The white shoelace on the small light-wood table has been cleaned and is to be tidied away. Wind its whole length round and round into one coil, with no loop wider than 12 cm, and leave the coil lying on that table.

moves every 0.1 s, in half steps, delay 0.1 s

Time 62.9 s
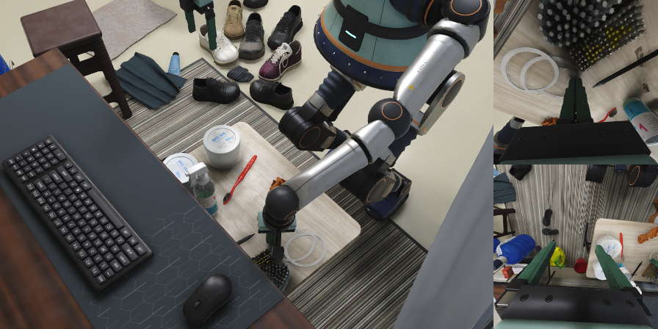C553 R461724514499600500564500423080e467667585 L502787403491598519401492494001e565711431

L507500490503502505500
L505500491503496505500
L502500492501488504500
L505500491501482502500
L505500491503478503500
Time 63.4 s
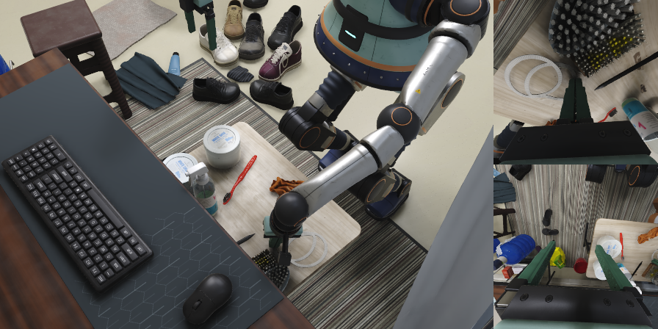C553 R461724514499600500564500423080e467667585 L503787400485597520401487491001e569712428

L504500493503480503500
L504500495501484502500
L501500498500488500500
L501500498500492500500
hold
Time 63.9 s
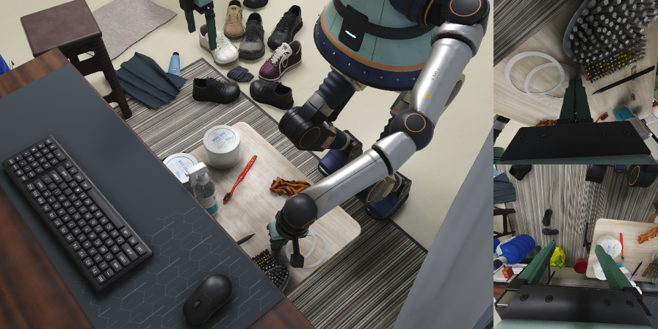C553 R461724514499600500564500423080e467667585 L504787398481596518404486475001e575713425

hold
L501500498502494501500
L504500495502488501500
L504500493502484501500
L504500493502480501500
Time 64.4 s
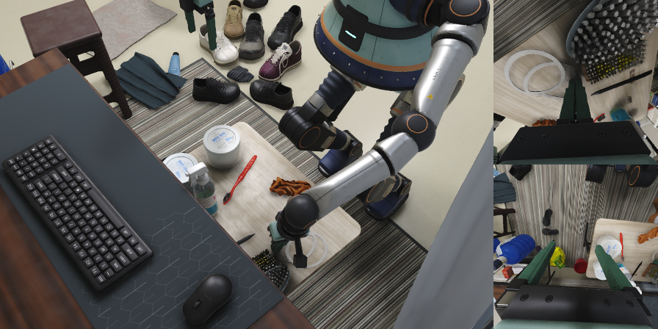C553 R461724514499600500564500423080e467667585 L504787398479596518406485470001e576713424

L504500493502476501500
L507500492502472501500
L507500492502470501500
L507500492500470500500
L504498493501472498500
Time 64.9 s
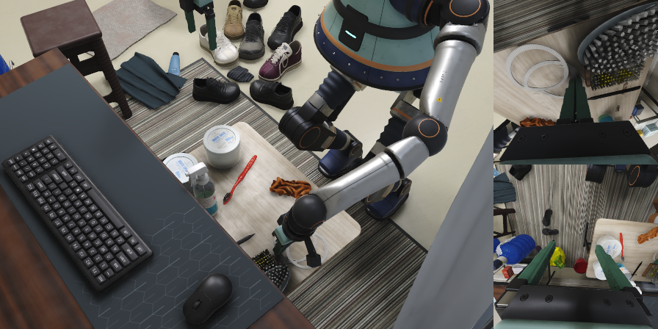C553 R461724514499600500564500423080e467667585 L506787396475596514416486448001e582713421

L504498495501476498500
L504500495500482500500
L504500495500486500500
L501500498502490501500
L500498500
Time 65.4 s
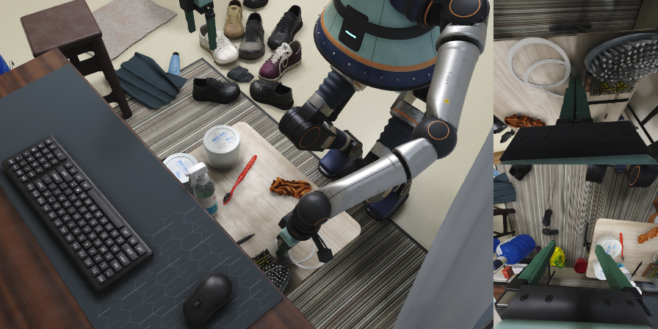C553 R461724514499600500564500423080e467667585 L507787394474596509428486432001e586713420

L502500501500498500500
hold
hold
hold
L501500498501500498513
hold
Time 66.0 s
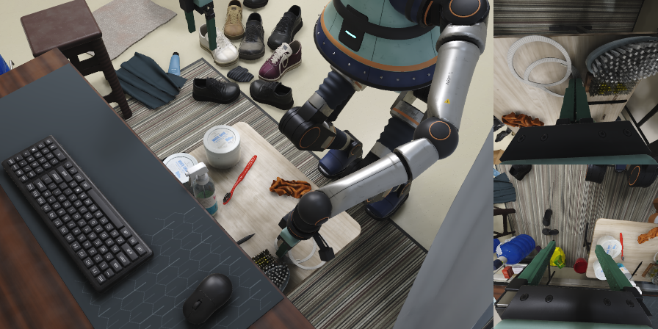C553 R461724514499600500564500423080e467667585 L507787394473596509430487430001e586713420

L498500499500500500500
hold
L499500502
hold
L500496500
